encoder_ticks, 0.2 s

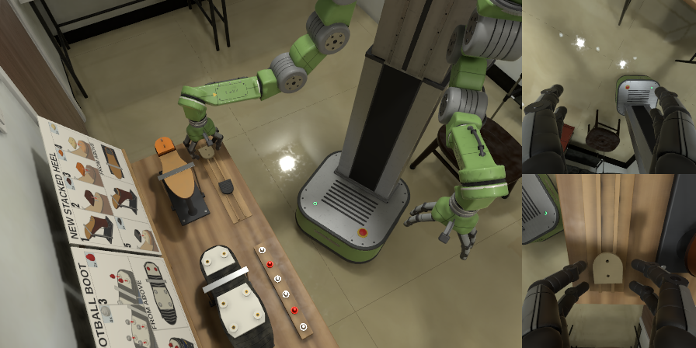R joints 34 7 24 65 140 119 129, 451 -446 787, 0 0 -100, 92 -40 0, 63, tips 18 -39 146, 18 40 147, -18 39 146, -18 -40 146. L joints 22 -40 96 60 67 -156 135, 398 326 987, 0 0 -100, 0 -100 0, 126, tips 18 74 147, 18 -74 147, -18 -74 147, -18 74 147. Torso joints 746. Base. Camera 971 230 1922, -41 -34 -85, -60 80 -3
2434,2126,2325,2791,3640,3401,3521,63,18,-39,146,18,40,147,-18,39,146,-18,-40,146,2299,1593,3136,2733,2813,270,3585,126,18,74,147,18,-74,147,-18,-74,147,-18,74,147,746,0,0,2048

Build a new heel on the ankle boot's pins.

2434,2135,2306,2782,3656,3370,3539,41,18,-27,146,18,28,147,-18,27,146,-18,-28,146,2299,1594,3136,2733,2813,270,3585,126,18,74,147,18,-74,147,-18,-74,147,-18,74,147,746,0,0,2048
